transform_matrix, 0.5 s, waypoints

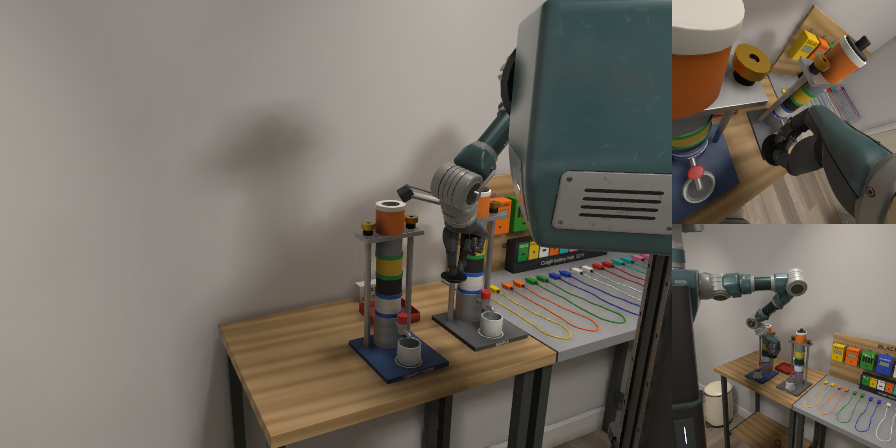R 160 -444 198, 0 1 -100, -21 -98 -1, 8, tips 16 34 124, 24 59 125, 6 57 125, -10 42 56, -22 41 51. Base. Camera 169 578 595, 22 -93 -29, -97 -23 -1
matrix: 0.977 -0.211 0.003 0.160 -0.211 -0.977 0.007 -0.444 0.001 -0.008 -1.000 0.198; gripper: 0.008; thumb: 0.016 0.034 0.124; index: 0.024 0.059 0.125; middle: 0.006 0.057 0.125; ring: -0.010 0.042 0.056; little: -0.022 0.041 0.051
base: 0.000 0.000 0.000

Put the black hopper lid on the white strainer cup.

matrix: 0.988 -0.153 0.002 0.190 -0.153 -0.988 0.010 -0.491 0.000 -0.010 -1.000 0.279; gripper: 0.000; thumb: 0.016 0.047 0.120; index: 0.023 0.052 0.123; middle: 0.006 0.049 0.122; ring: -0.011 0.043 0.055; little: -0.022 0.042 0.051
